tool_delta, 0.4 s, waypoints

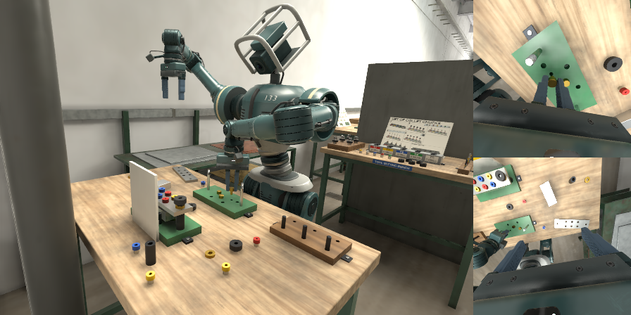R -247 26 1028, 0 100 0, -69 0 72, 110. L -1 329 856, 0 100 1, -100 0 3, 17. Base. Camera 402, 1 25 97, 100 -5 0

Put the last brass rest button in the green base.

R500500499500500500500 L500500512500500500483 B500500500
